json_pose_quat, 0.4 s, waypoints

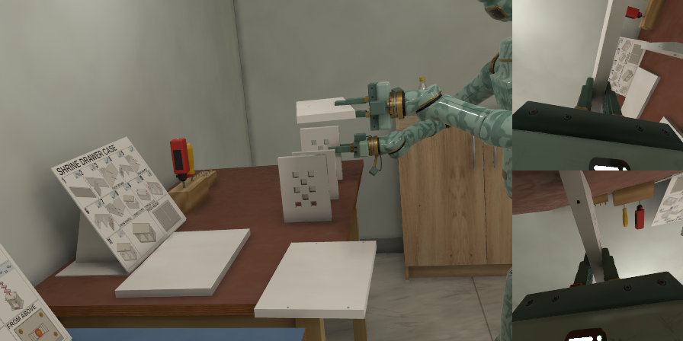R 664 -208 915, 100 0 0, 0 100 -1, 17. L 581 312 1112, 100 -9 0, 1 1 -100, 17. Base. Camera 450 1815 1297, 23 -95 -21, -97 -21 -11
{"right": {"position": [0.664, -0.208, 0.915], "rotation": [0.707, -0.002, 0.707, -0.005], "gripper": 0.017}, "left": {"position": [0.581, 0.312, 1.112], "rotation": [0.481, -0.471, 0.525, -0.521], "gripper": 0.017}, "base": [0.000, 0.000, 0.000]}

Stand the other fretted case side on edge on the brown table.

{"right": {"position": [0.663, -0.208, 0.912], "rotation": [0.708, -0.001, 0.706, -0.004], "gripper": 0.000}, "left": {"position": [0.581, 0.312, 1.114], "rotation": [0.483, -0.469, 0.521, -0.524], "gripper": 0.000}}
